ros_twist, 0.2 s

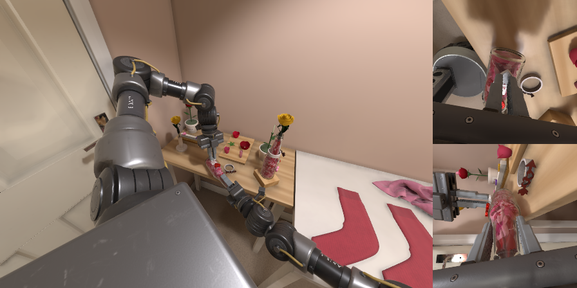R 359 359 51, 13 98 -16, 30 -19 -93, 36. L 378 484 83, -2 -16 -99, 99 -15 0, 9. Base. Head 54 39. Camera 100 69 568, 46 63 -63, 81 -59 0

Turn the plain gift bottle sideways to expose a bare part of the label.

right_twist: {linear: {x: 0.000, y: 0.000, z: 0.000}, angular: {x: 0.00, y: 0.00, z: 0.00}}
right_gripper: {position: 0.027}
left_twist: {linear: {x: 0.002, y: 0.004, z: 0.024}, angular: {x: 0.00, y: 0.00, z: 0.00}}
left_gripper: {position: 0.009}
cmd_vel: {linear: {x: 0.000, y: 0.000}, angular: {z: 0.00}}
head: {pan: 0.00, tilt: 0.00}
